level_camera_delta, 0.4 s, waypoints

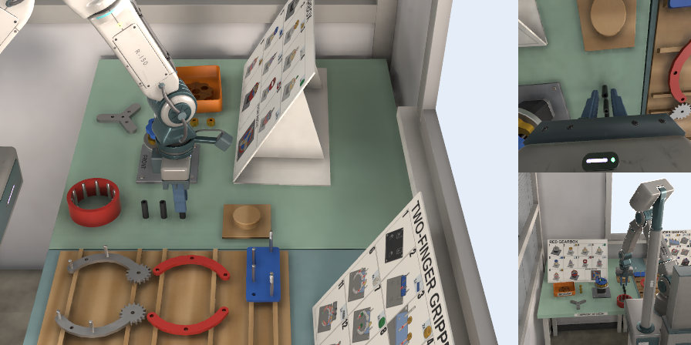R -147 1068 1199, 1 100 0, 0 0 -100, 22. Base. Camera 1104, 0 64 77, 100 0 0

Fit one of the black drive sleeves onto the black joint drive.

R500499499500500500486 B500500500
